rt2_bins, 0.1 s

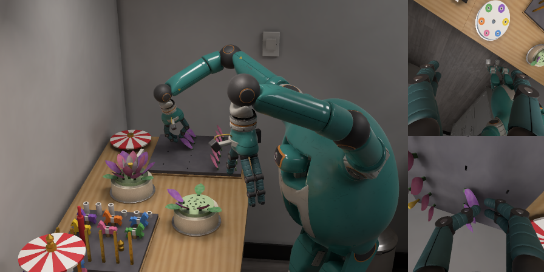R 321 -590 89, -33 -18 -92, 92 -26 -28, 6, tips 0 0 141, 12 23 147, -12 23 147. L 489 375 441, 0 1 -100, 0 -100 -1, 126, tips 0 75 145, 12 -74 147, -12 -74 147. Base. Camera 983 1431 1148, -32 -84 -45, -93 36 -2

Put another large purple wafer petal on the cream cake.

0 126 128 126 128 128 128 241 128 128 128 128 128 128 128 128 128 128 128 128 128 128 128 0 128 128 128 128 128 128 128 128 128 128 128 128
